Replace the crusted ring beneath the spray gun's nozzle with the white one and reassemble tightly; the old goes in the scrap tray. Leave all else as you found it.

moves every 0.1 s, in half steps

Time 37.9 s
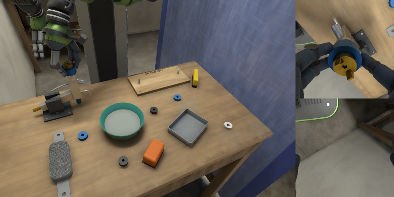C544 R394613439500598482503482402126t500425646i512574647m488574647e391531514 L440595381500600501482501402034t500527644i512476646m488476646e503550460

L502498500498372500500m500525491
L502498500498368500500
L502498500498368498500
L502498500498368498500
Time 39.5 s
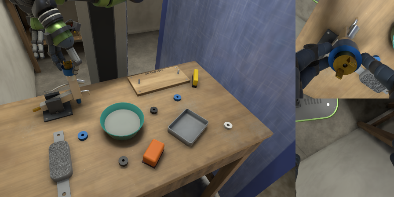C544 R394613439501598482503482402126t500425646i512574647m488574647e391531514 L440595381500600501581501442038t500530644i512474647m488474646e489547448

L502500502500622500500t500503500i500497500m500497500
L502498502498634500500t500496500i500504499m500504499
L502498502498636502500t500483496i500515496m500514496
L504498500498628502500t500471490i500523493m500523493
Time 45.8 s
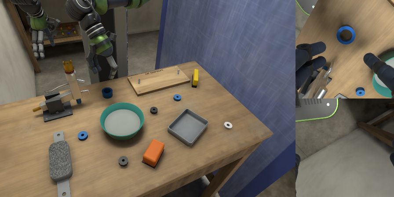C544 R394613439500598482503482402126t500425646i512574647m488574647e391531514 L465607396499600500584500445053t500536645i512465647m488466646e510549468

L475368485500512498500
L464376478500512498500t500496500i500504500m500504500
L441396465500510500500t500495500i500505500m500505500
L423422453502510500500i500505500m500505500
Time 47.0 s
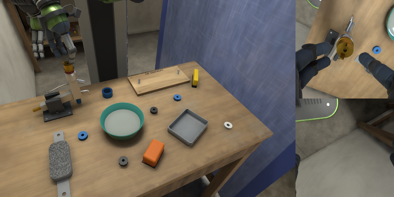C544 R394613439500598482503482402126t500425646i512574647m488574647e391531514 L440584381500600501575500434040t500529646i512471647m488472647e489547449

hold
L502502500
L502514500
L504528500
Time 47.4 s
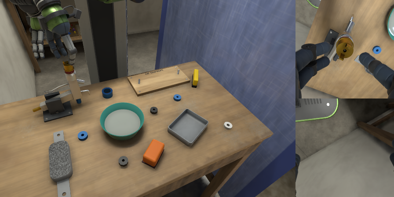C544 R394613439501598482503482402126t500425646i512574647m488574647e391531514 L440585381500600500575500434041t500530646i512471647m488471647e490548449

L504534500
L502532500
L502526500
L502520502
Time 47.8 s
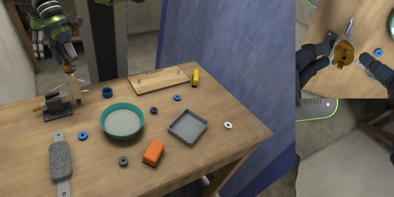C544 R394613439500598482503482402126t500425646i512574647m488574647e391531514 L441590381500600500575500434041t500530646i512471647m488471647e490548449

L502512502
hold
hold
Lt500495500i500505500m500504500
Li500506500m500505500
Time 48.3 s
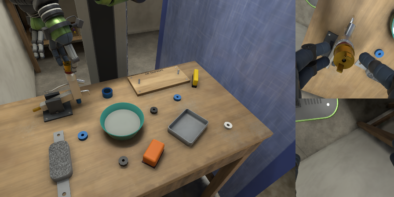C544 R394613439500598482503482402126t500425646i512574647m488574647e391531514 L441591381500600500575500434040t500529646i512472647m488472647e491548450

Lt500495500m500505500
Lt500495500i500506500m500505500
Lt500495500i500506500m500505500
Lt500495500i500506500m500505500
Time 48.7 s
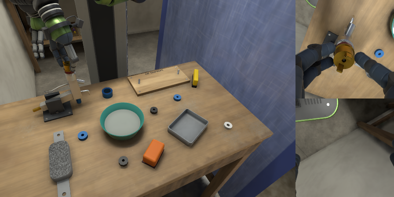C544 R394613439500598482503482402126t500425646i512574647m488574647e391531514 L441591381500600500575500434026t500522646i512480647m488478647e491548450

Lt500495500i500506500m500505500
Lt500499500i500501500m500505500
Lt500497499i500503499m500502499
Lt500491496i500507497m500506497
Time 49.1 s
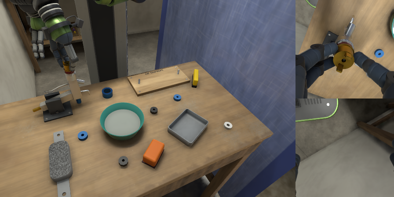C544 R394613439500598482503482402126t500425646i512574647m488574647e391531514 L441591381500600500575500434022t500520646i512482647m488481647e491548450

Lt500485494i500511496m500509496
Lt500489496i500509497m500508498
Lm500508498
hold
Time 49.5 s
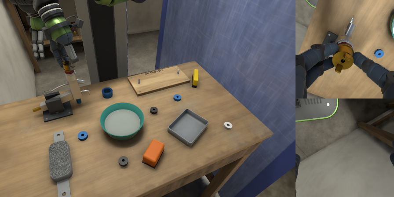C544 R394613439500598482503482402126t500425646i512574647m488574647e391531514 L441591381500600500575500434019t500518645i512483647m488481647e491548450

hold
L500500500
hold
hold
hold
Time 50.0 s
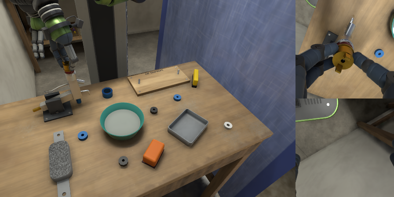C544 R394613439500598482503482402126t500425646i512574647m488574647e391531514 L441591381500600500575500434019t500518645i512483647m488481647e491548450

L502482502
L502466502
L502452502
L506446503500502500500
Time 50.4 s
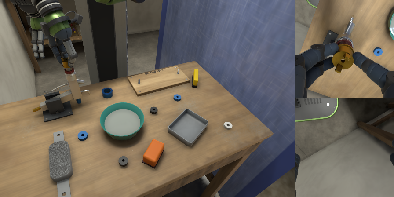C544 R394613439500598482503482402126t500425646i512574647m488574647e391531514 L441588381500600500575500434019t500518645i512483647m488481647e490548449

L521436506
L541430513500504500500
L572438522500504500500
L599452529500504500500
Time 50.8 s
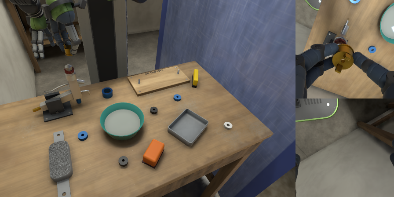C544 R394613439501598482503482402126t500425646i512574647m488574647e391531514 L447576382500600500574500433019t500518645i512483647m488481647e493548451

L617472535500504500500t500489496i500510496m500510496
L623492536500506500500t500487496i500511496m500511496
L617522535t500486495i500512496m500512496
L607552532500506498500
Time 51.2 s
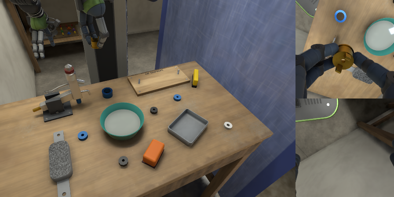C544 R394613439500598482503482402126t500425646i512574647m488574647e391531514 L467574388499600500572501430019t500518645i512483646m488482646e505550463

L588580528t500488496i500510497m500510497
L570602522498506500500t500491497i500509497m500508497
L551616516498506500500t500489496i500510497m500509497
L537622512t500487495i500511496m500510496
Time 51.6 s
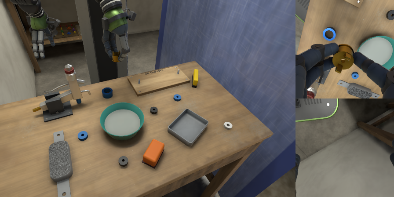C544 R394613439500598482503482402126t500425646i512574647m488574647e391531514 L480587392500600500570501428019t500518645i512483647m488481646e513548477

L527626509500504500500t500486495i500512496m500512496
L519628506500506500500
L513628505
L510624505498506500500
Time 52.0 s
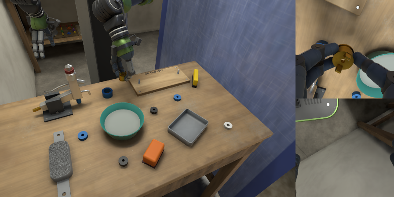C544 R394613439500598482503482402126t500425646i512574647m488574647e391531514 L485612393500600501567501426019t500518645i512483647m488481646e515547481

L506612503
L504596500498504500500
L500572500
L500550502
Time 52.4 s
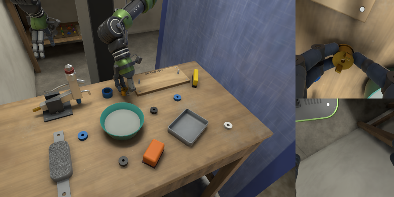C544 R394613439500598482503482402126t500425646i512574647m488574647e391531514 L485630394500600500566500425019t500518645i512483647m488481646e513548479

L500534502
L500524500
L500514500
hold
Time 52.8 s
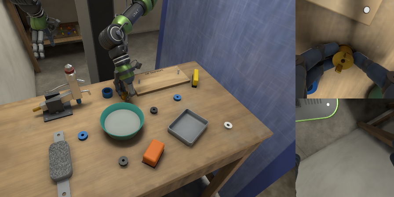C544 R394613439500598482503482402126t500425646i512574647m488574647e391531514 L485635394500600500565500424019t500518645i512483647m488481646e513548477

hold
hold
Lt500493498i500506498m500506498
Lt500499500i500501500m500501500
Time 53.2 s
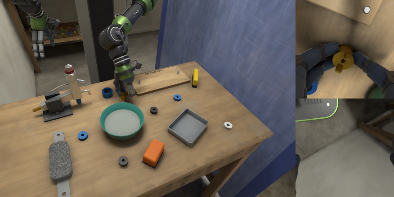C544 R394613439500598482503482402126t500425646i512574647m488574647e391531514 L485635394500600500565500424020t500519645i512483647m488481646e513548477

Lt500501500i500498500m500498500
L500496500t500502500i500497500m500497500
L500476500t500503500i500496500m500496500
L500450500500504500500t500508500i500491500m500492500
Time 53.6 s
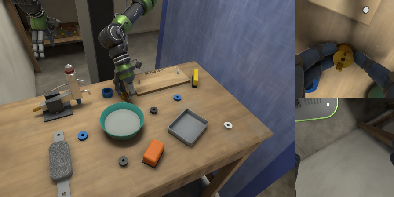C544 R394613439500598482503482402126t500425646i512574647m488574647e391531514 L485633394500600500565500424027t500522645i512479647m488477646e513548478

L498416500500516500500m500494500
L498392500500532500500
L494376499500542500500
L488370497500546500500t500501500
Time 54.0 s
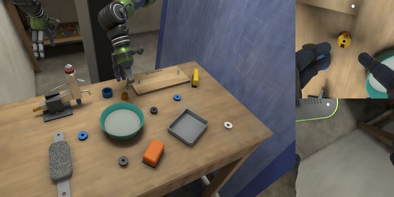C544 R394613439500598482503482402126t500425646i512574647m488574647e391531514 L485614393500600500550500414039t500528645i512472647m488472646e515546483

L481368494500548500500
L471368491500548500500
L457374487500548500500
L441382484500548500500t500497500i500503500m500503500
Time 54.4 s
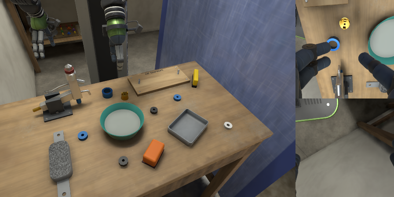C544 R394613439500598482503482402126t500425646i512574647m488574647e391531514 L479592392500600499524500403039t500529645i512472647m488472646e516546485

L422402477502548500500t500496499i500504499
L402426473502548500500t500498500i500503500
L385456467502548500500t500495499i500504499m500503499
L377482464500548500500t500501500i500500501m500500501
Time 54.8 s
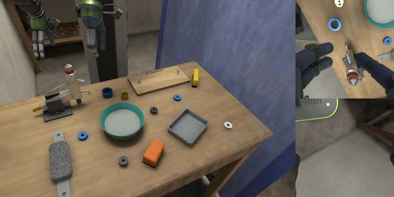C544 R394613439500598482503482402126t500425646i512574647m488574647e391531514 L462580387500600500495500400031t500524645i512476646m488476646e512549473

L377500464500544502500t500501500i500499500m500500501
L387512470500542502500i500499500
L412520476500534502500
L439526485500526502500
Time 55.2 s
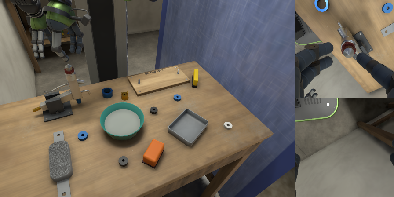C544 R394613439500598482503482402126t500425646i512574647m488574647e391531514 L445581382500600500473500404033t500526645i512475647m488475647e504550461

L469520493m500500499
L488512499500506502500
hold
hold
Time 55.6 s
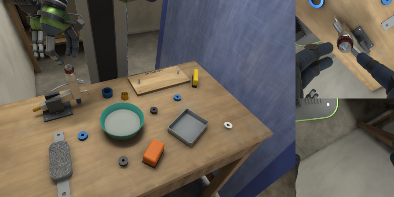C544 R394613439500598482503482402126t500425646i512574647m488574647e391531514 L440584381500600500467500406033t500526645i512475646m488476646e502550460

L502500500
L502502500500502500500
L500514500500510500500
L500528500500520500500
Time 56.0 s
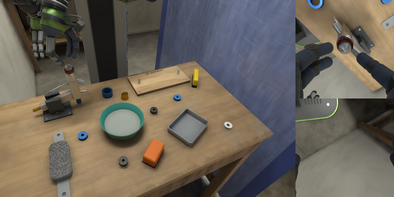C544 R394613439500598482503482402126t500425646i512574647m488574647e391531514 L440586381500600500464500407033t500526645i512475646m488475646e502550460

L500534500500524500500
L502532500500522500500
L502526502500514500500
L502520502500508500500
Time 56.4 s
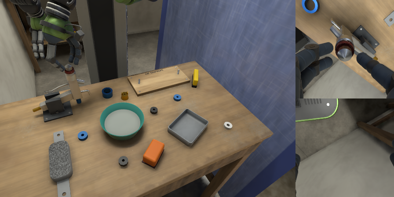C544 R394613439500598482503482402126t500425646i512574647m488574647e391531514 L440591381500600500453500411033t500526645i512475646m488475646e503550461

L502512502
hold
hold
L500500500t500497500i500504500m500503500
